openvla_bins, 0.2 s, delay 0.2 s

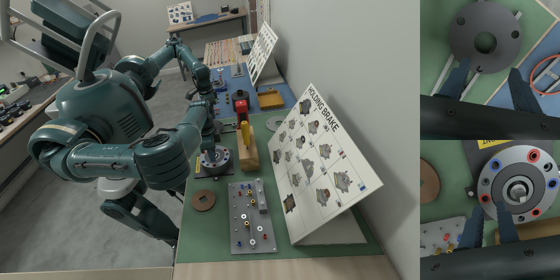R 10 60 774, 20 74 65, 3 -66 75, 19. L 5 -128 1002, 20 74 64, -30 -58 76, 53. Base. Camera 637, -20 -74 -64

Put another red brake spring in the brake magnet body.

148 149 106 128 128 128 44 128 128 128 128 128 128 123 128 128 128
